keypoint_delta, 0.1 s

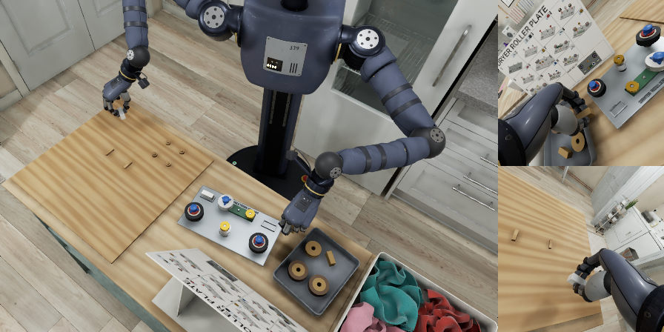R -406 994 922, -1 100 -1, -89 -1 -46, 11, tips 15 33 124, 23 59 125, 6 59 125, -10 41 58, -21 40 53. L 164 968 483, 0 100 1, 64 0 77, 11, tips 15 -34 124, 23 -59 125, 6 -60 125, -10 -40 58, -21 -40 53. Base. Camera 1075, 4 82 58, 100 -5 0

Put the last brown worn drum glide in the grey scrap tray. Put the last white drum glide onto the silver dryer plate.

R522497452489500493509500502t501516495i499492497m500492496r500500499l500500499 L532505474495500490504500511t502484495i498510497m500507497r500499498l500499499 B500500500
